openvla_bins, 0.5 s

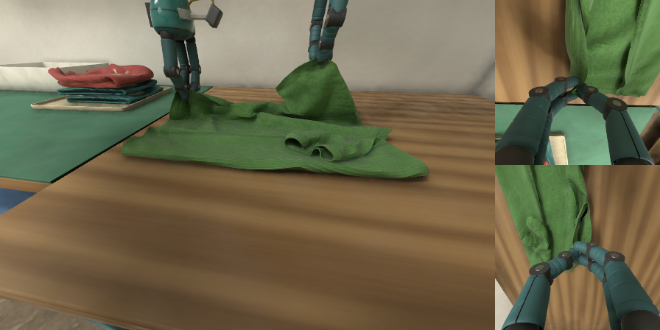R 122 -185 270, 0 82 57, 15 -57 81, 0, tips 0 -5 146, 12 2 145, -12 5 147. L -126 -152 340, -2 84 55, -14 54 -83, 0, tips 0 7 146, 12 -5 147, -12 -5 146. Base. Head 0 36. Camera 136, 0 -81 -58

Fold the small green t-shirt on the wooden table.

128 127 125 128 128 128 0 128 128 128 128 128 128 128 128 128 128 127 127 128 129 127 0 128 128 128 128 128 128 128 128 128 128 128 128 128 128
